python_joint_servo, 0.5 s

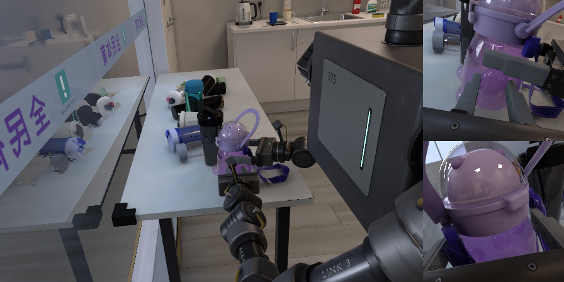R joints -53 34 -23 141 61 0 -172, 269 -420 120, 93 -36 -7, -36 -93 0, 103. L joints 38 -11 -91 83 -6 -9 -141, 281 -357 86, -4 -99 -14, -100 4 0, 35. Torso joints 688. Camera 377 501 618, -3 -90 -44, -100 7 -7
right.servo_j([-0.925, 0.597, -0.393, 2.462, 1.060, 0.000, -2.999])
right.gripper.move(0.103)
left.servo_j([0.662, -0.188, -1.592, 1.445, -0.104, -0.149, -2.467])
left.gripper.move(0.035)
torso.move(0.688)

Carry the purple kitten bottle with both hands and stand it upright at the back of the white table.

right.servo_j([-0.606, 0.816, -0.377, 2.371, 0.907, -0.283, -2.827])
right.gripper.move(0.091)
left.servo_j([0.710, -0.190, -1.488, 1.339, -0.042, -0.176, -2.439])
left.gripper.move(0.033)
